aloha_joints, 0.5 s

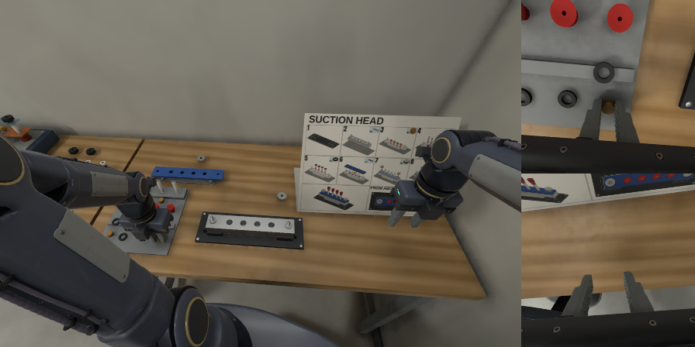R joints -20 19 -10 98 -18 68 2, 439 -183 141, 0 0 -100, 29 -96 0, 40. L joints 24 1 -20 129 -23 38 -10, 237 406 16, 0 0 -100, 29 -96 0, 16. Torso joints 445. Base. Camera 46 29 631, 63 24 -74, 36 -93 0
[0.419, 0.020, -0.345, 2.260, -0.408, 0.659, -0.171, 0.14, -0.357, 0.334, -0.174, 1.718, -0.311, 1.182, 0.032, 0.36, 0.445, 0.000, 0.000, 0.000]

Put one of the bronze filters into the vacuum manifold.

[0.353, -0.085, -0.269, 2.243, -0.425, 0.818, -0.062, 0.00, -0.356, 0.330, -0.172, 1.722, -0.312, 1.175, 0.025, 0.36, 0.445, 0.000, 0.000, 0.000]
